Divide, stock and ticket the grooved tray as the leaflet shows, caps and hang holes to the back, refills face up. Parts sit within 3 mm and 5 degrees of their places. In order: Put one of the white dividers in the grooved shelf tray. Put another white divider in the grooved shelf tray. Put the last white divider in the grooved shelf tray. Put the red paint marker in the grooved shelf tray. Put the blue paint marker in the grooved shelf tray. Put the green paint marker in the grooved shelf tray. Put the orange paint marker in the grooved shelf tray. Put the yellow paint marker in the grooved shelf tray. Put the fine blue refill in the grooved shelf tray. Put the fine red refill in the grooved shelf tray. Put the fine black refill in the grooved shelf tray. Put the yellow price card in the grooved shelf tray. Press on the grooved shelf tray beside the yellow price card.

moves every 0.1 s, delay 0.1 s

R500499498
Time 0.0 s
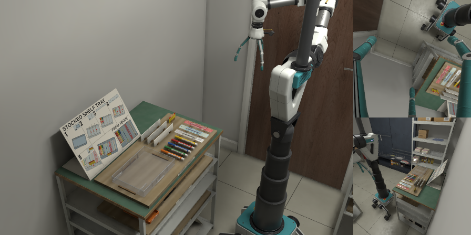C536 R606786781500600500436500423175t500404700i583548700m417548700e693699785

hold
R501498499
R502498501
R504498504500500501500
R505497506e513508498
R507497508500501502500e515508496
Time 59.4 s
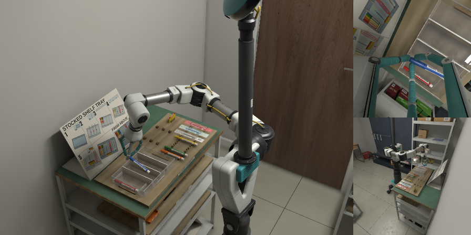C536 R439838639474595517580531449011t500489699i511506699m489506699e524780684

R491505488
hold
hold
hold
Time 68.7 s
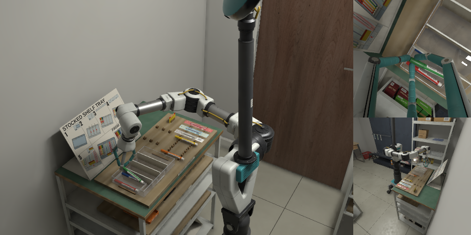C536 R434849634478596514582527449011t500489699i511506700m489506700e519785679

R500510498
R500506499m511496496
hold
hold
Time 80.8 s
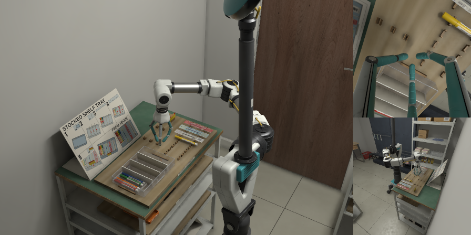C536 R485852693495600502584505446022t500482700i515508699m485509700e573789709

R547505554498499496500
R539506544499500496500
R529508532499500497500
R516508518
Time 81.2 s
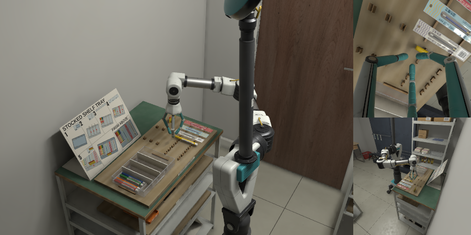C536 R498854707499600500584501446022t500482700i515508699m485509700e587791711

R507507508
R502504501
hold
hold
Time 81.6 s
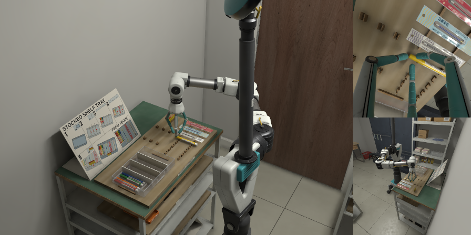C536 R499857709500600500584500446022t500482700i515508699m485509700e588792711

hold
R500505498
R500510498
R500514498
R500512499
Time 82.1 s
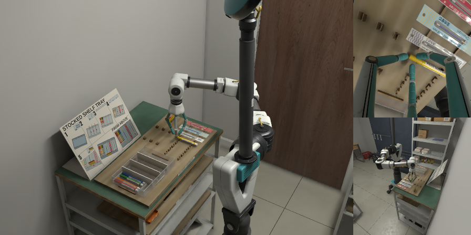C536 R499859709500600500584500446022t500482700i515508699m485509700e588793711

R500508499
hold
hold
hold
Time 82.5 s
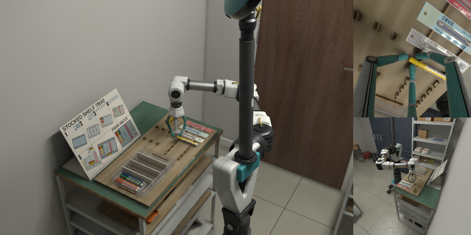C536 R499862709500600500584500446022t500482700i515508699m485509700e588794711

hold
Rt500506500i496498500m504497500
hold
Rt500506500i496498500m504497500
Rt500501500i495498500m501500500
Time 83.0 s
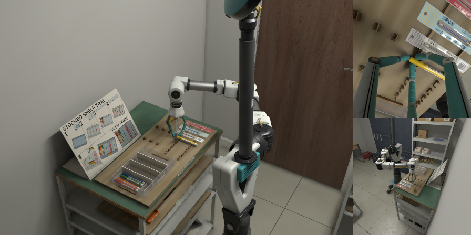C536 R499862709500600500584500446014t500488700i512507700m488507700e588794711

Rt500504498i495498498m505498498
Rt500508497i491495496m510495496
R500495498t500506498i493496497m509495497
R499488498
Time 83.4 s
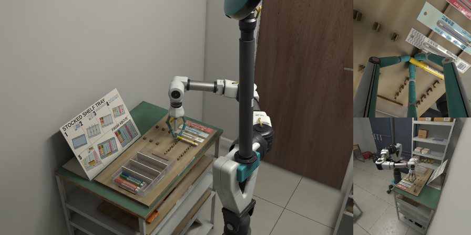C536 R499862709500600500584500446011t500490699i511506699m489506699e588794711

R496478494
R492469488501500501500i492496497
R482467477502500502500m509496497
R470472462502500503500
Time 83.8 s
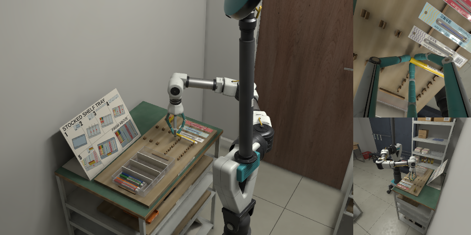C536 R495852705498600501584502446011t500490699i511506699m489506700e586791711

R459479450502500503500e460490496
R453485443503500503500t500505498
R451489440503500504500i491496496
R450490439503500505500
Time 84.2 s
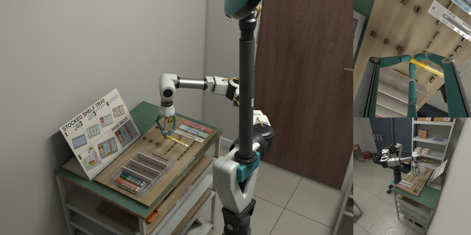C536 R479847686494600505584507446011t500490699i511506699m489506700e570787708

R450490440502500505500
R450490440503500505500
R450490440503500505500m510495496
R451490439503500505500
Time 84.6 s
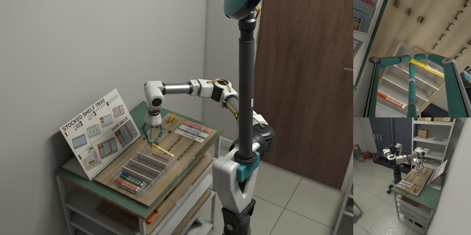C536 R464845668490599508584513447011t500490699i511506699m489506700e550785702

R451489439503500505500
R451490439503500505500e449489466
R451490440503500505500i490497497
R452491441503500505500
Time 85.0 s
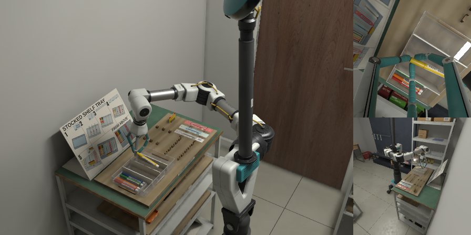C536 R446841648485598511583519447011t500490699i511506699m489506699e530781689

R457493448502500505500
R467498458502500504500
R479502473501500503500
R489505486
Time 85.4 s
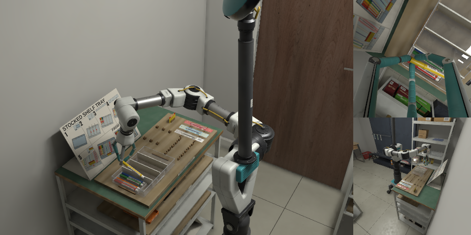C536 R433840633481597513582524448011t500490699i511506699m489506699e518779677

R496505495
hold
R500500498500500501500
R501499498t500504499m510496496
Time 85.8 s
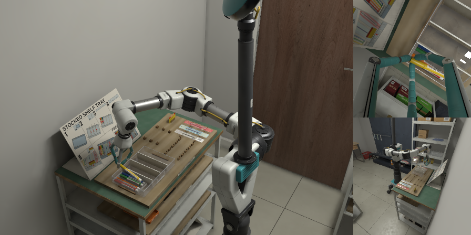C536 R432842632479597513582525448011t500490699i511506699m489506699e517780676

hold
hold
R500506499500499499500
R499514498499499498500
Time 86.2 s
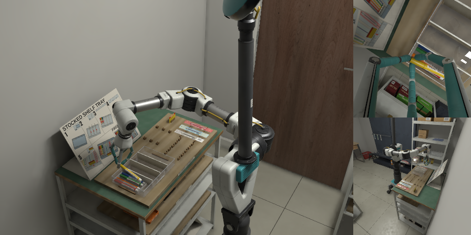C536 R432843632479597513582524448011t500490699i511506699m489506699e517780676

R498519498499499497500
R498520499
R499518499
R501516499m511497496
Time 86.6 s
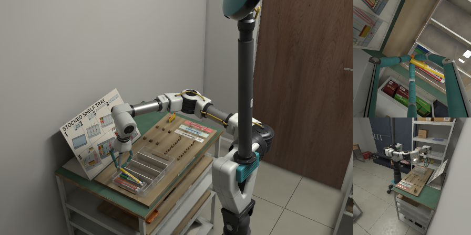C536 R431849632482598512583522448011t500490699i511506699m489506699e516784676

R501513499
R500510499500500500500
R500506499
hold
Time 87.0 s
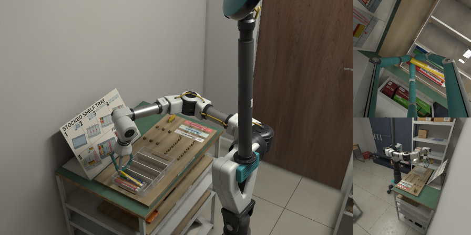C536 R431853632482598512583522448011t500490699i511507699m489507699e516786676

hold
hold
R500499498t500502500i493497498m508497498
Rt500501500i497499499m503499499
Rt500499500i501500500m499500500
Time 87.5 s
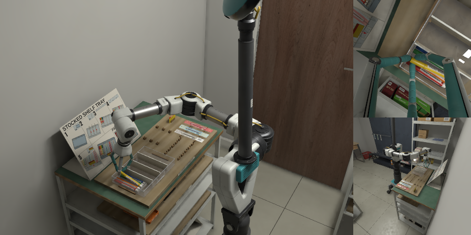C536 R431854632482598512583522448012t500490699i511507699m489507699e516787676

Ri501501500m499501500
Rt500498500i501501500m499501500
Rt500497500i502501500m498501500
Ri502501500
